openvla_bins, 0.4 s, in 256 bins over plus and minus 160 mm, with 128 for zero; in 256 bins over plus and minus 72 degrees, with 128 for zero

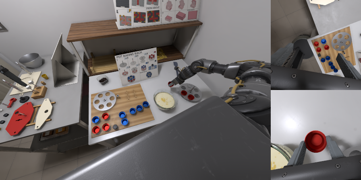R 334 -59 845, -23 33 92, 76 -52 38, 51. L -449 22 316, 0 58 81, 31 -77 55, 110. Base. Head -26 54. Camera 1512, 0 -58 -81

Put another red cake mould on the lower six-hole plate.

211 132 139 129 139 143 93 128 128 128 128 128 128 255 128 128 128 128 128
